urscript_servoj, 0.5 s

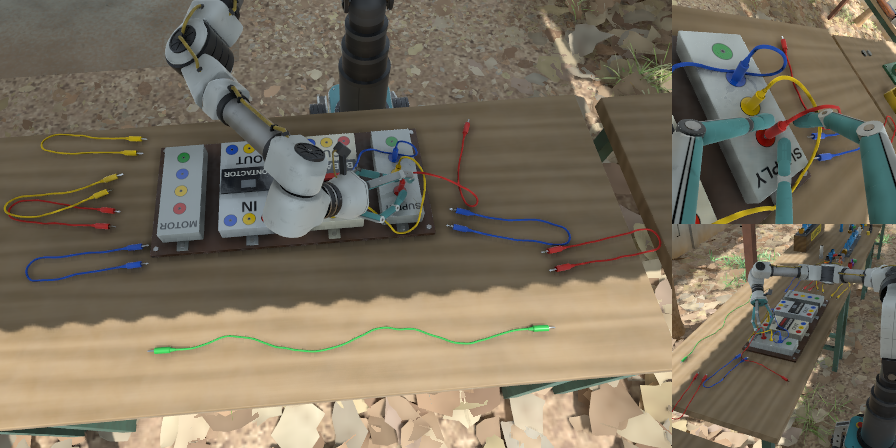R joints 78 29 -65 71 125 -91 0, 604 -1 84, -42 72 -56, 79 58 16, 23, tips 0 -18 199, 15 9 199, -15 9 199. Torso joints 277. Base. Camera 1069 -156 876, -44 2 -90, 8 100 -2
servoj([1.3661, 0.5106, -1.1286, 1.2309, 2.1882, -1.5801, 0.0052])
rq_move(222)
set_thumb([0.000, -0.018, 0.199])
set_index([0.015, 0.009, 0.199])
set_middle([-0.015, 0.009, 0.199])
set_torso([0.277])
set_base([0.000, 0.000, 0.0000])

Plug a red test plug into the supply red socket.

servoj([1.6758, 0.4376, -1.4646, 1.7266, 1.6531, -1.5972, 0.7322])
rq_move(221)
set_thumb([0.000, -0.018, 0.200])
set_index([0.016, 0.009, 0.199])
set_middle([-0.016, 0.010, 0.200])
